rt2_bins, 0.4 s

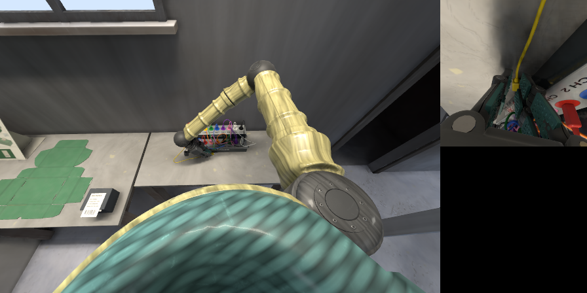R 605 -228 35, -14 -52 -85, 92 -37 8, 16. Base. Head -30 54. Camera 113 -37 844, 50 -29 -81, -51 -86 0

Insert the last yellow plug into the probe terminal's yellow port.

0 128 128 125 128 128 128 218 128 128 128 128 128
